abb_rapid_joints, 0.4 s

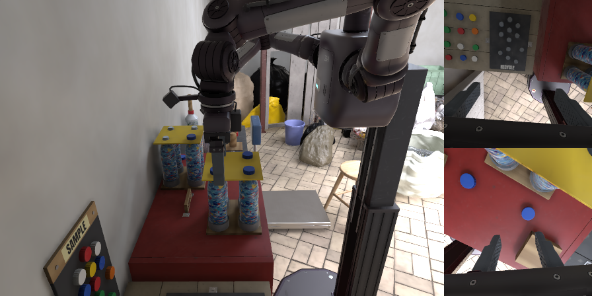R joints 106 47 -126 102 -60 6 109, 482 -236 1069, 3 5 -100, 56 -83 -3, 50. L joints -17 135 11 97 -71 41 116, 456 428 1309, 0 0 -100, 0 -100 0, 110. Torso joints 930. Base. Camera 423 964 1602, 5 -90 -43, -100 -3 -4
T_ROB_R: MoveAbsJ [105.7,46.7,-126.3,101.8,-59.9,5.8,109.0], vmax, fine, tool0;
T_ROB_R: g_MoveTo 49.9;
T_ROB_L: MoveAbsJ [-17.3,135.4,11.4,96.8,-71.5,41.0,115.6], vmax, fine, tool0;
T_ROB_L: g_MoveTo 110.0;
Set_torso [929.6];
Set_base [0.0,0.0,0.0];

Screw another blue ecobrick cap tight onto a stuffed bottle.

T_ROB_R: MoveAbsJ [92.8,47.2,-125.4,94.0,-51.2,0.7,80.3], vmax, fine, tool0;
T_ROB_L: MoveAbsJ [-17.2,135.4,11.4,96.8,-71.6,41.1,115.5], vmax, fine, tool0;
Set_torso [928.5];
Set_base [0.1,-0.2,0.0];
